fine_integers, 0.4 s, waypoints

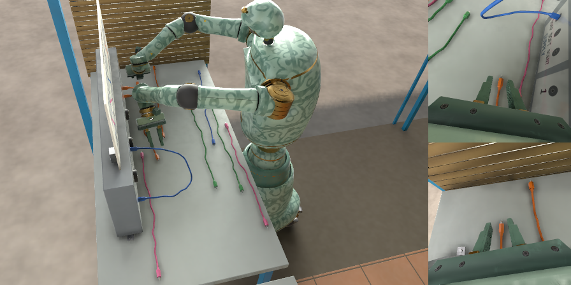R 652 -295 66, 20 -61 -77, -95 -31 0, 33. L 526 193 67, -23 60 -77, 94 35 0, 31. Base. Camera 386 1255 1157, -6 -70 -71, -100 5 3
65196,-29476,6593,21270,-15409,7734,3290,52647,19330,6710,-14322,-20681,-5182,3054,0,0,0

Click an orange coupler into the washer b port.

65188,-29467,6603,21269,-15409,7741,3290,52194,20169,6660,-14421,-20618,-5209,3054,-3,8,2
